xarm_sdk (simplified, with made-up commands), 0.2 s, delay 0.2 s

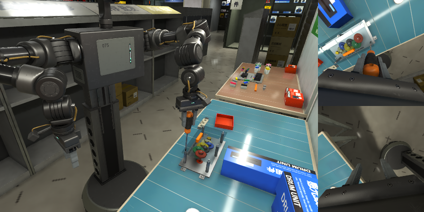R 391 -390 180, 0 0 -100, -100 0 0, 55. L 572 44 231, 0 0 -100, -43 -90 0, 33. Base. Camera 977 -538 661, -63 63 -45, 70 71 2
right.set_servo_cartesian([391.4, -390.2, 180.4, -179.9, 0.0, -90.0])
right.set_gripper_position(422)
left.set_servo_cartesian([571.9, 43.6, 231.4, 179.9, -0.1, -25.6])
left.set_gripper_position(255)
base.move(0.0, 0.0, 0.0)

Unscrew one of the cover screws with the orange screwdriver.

right.set_servo_cartesian([391.0, -390.3, 180.6, -179.8, 0.0, -90.0])
left.set_servo_cartesian([571.5, 44.2, 233.6, 180.0, -0.2, -79.1])
left.set_gripper_position(10)
base.move(-0.1, 0.0, 0.0)
